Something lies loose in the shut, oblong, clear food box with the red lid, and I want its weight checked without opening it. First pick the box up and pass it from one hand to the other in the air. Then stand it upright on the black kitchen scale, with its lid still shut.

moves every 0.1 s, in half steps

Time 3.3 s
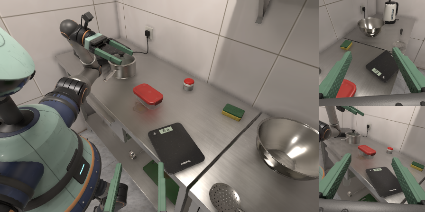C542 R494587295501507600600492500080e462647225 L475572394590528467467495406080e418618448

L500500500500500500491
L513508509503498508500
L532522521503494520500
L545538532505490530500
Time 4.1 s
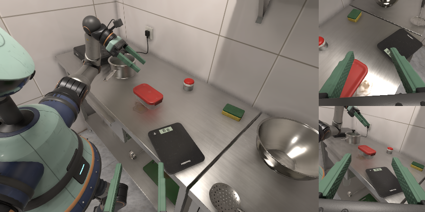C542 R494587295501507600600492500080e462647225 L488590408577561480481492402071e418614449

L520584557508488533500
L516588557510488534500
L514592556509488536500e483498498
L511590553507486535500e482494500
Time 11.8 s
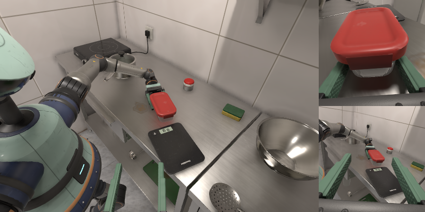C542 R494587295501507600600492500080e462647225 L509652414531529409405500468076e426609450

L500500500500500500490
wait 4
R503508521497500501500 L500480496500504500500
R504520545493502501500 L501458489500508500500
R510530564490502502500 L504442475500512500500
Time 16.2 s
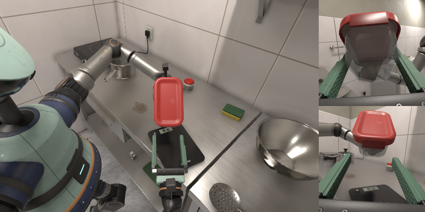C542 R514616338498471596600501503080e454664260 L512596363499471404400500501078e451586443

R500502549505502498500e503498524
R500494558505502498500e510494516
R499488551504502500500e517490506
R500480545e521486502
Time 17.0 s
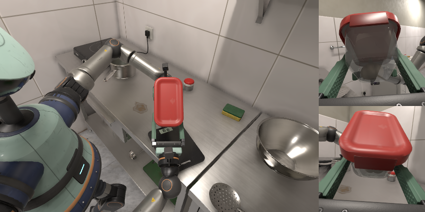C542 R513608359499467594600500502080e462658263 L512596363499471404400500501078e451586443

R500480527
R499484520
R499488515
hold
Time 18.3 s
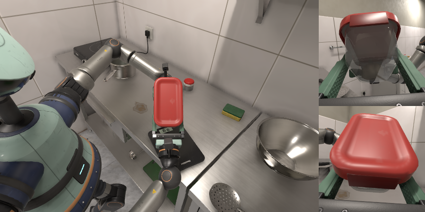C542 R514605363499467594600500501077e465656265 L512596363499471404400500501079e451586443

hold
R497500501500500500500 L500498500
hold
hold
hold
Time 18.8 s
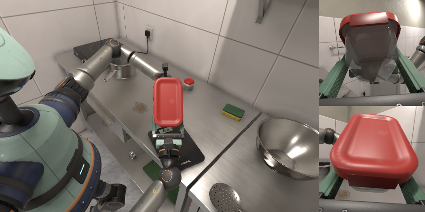C542 R513605363499467594600500502077e465656264 L512596363499470404400500501078e451586443

L502500501500500500510
hold
hold
hold
L500502509
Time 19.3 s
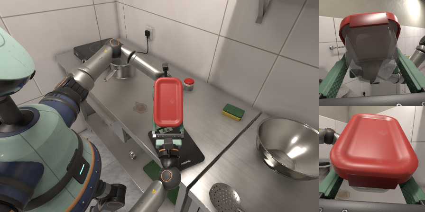C542 R513605363499467594600501501077e465656264 L512596363499471404400500501080e451586443

L500508527
L501514547
L501518564
L501518572504500500500e489498504
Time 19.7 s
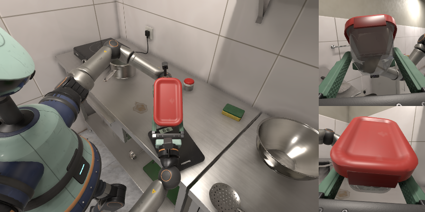C542 R513605363499467594600500501077e465656264 L512599372499471404400500501080e449588444

L501516586512500499500e485492503
R504504496493500501500 L500508592521500499500
R508512488480500499500 L499502591527500500500
R512524481471500499500 L499498578527502500500
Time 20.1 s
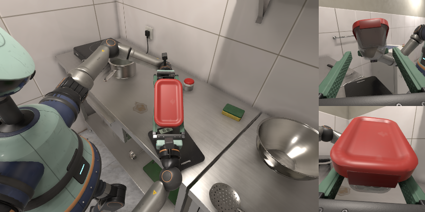C542 R514607362499473596600500501077e468654261 L513601391500484401400500500080e445587445

R514532476466500501500 L500498554521502499500
R520542474462500499500 L501500530513500500500
R523550472462500499500 L501500512
R525560468462500499500
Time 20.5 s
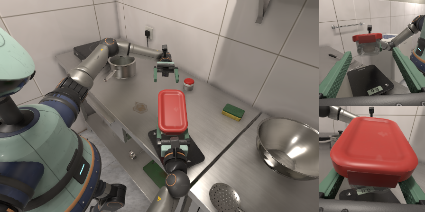C542 R518615356499500600600500501077e474646250 L513600399500495400400500500080e445586445

R525570468466500501500
R525572472471500499500
R521572477476500499500
R515564483482500500500
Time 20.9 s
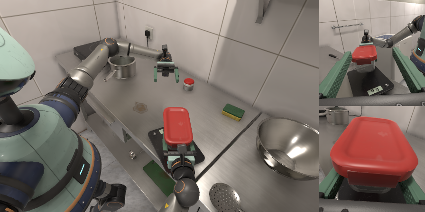C542 R523630350499522597600500501077e476641245 L513600399500495400400500500080e445586445

R511558488488500501500
R509554491491502500500
R505546494494502499500
R504538497496500498500
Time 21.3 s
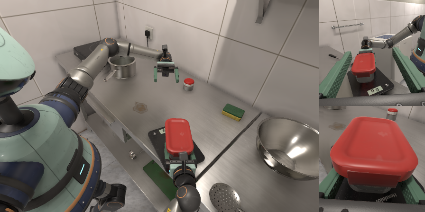C542 R525642348499529596600500501077e475643244 L513600399499495400400500501080e445586445

R503532499
R500524500
R501516498497500501500
R501514498
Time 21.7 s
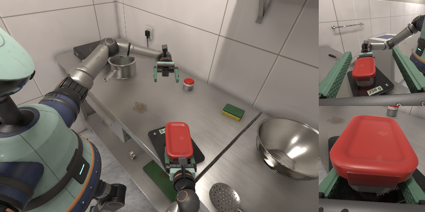C542 R526647348499529596600500501077e474645245 L513600399499495400400500501080e445586445

R500508500497500501500
hold
L500500500
hold
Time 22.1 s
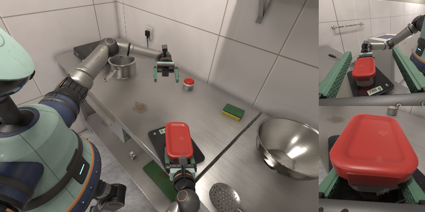C542 R526647348499530595600500501077e474644245 L513600399499495400400500501080e445586445

hold
R500504500499500502510
R500502500
hold
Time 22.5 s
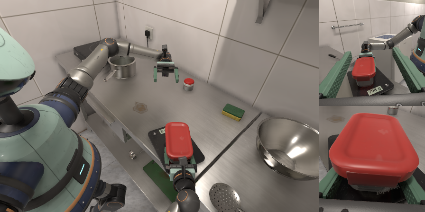C542 R526648347499530595600500501080e474645245 L513600399499495400400500501080e445586445

R501498498
R500498482
R502496465
R501496458
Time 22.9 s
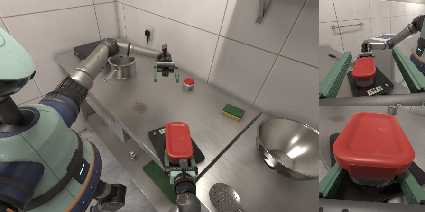C542 R526647344499530595600500501080e473644242 L513600399499495400400500501080e445586445

R500498455
R498498450
R501494440
R502488425498500499500
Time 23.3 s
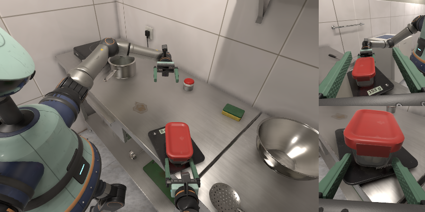C542 R526646332499530595600500501080e470644234 L513600399499495400400500501080e445586445

R501478418497500501500
R503460419496500500500
R501444431494498499500
R502438443493498501500
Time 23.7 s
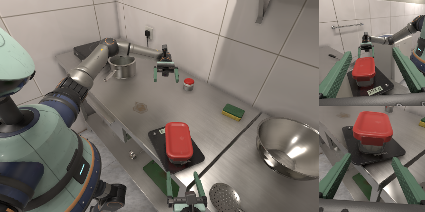C542 R526638315499533594600500501080e468639224 L513600399499495400400500501080e445586445

R502442452493500501500
R502456465494500499500
R500472478496500500500
R500486491
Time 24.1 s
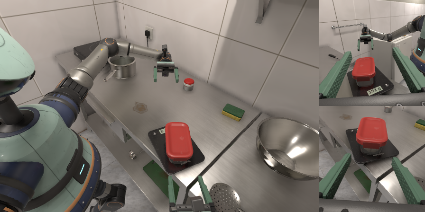C542 R526628307499538593600500501080e469633220 L513600399499495400400500501080e445586445

hold
hold
hold
hold
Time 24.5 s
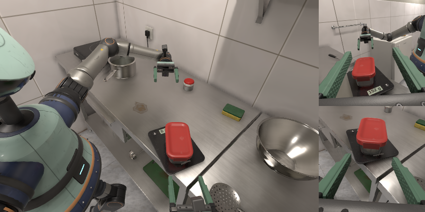C542 R526627307499538593600500501080e469632219 L513600399499495400400500501080e445586445

hold
hold
hold
hold
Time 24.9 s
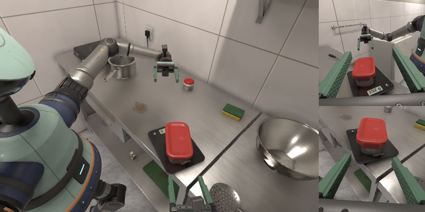C542 R526627307499538593600500501080e469632219 L513600399499495400400500501080e445586445

done
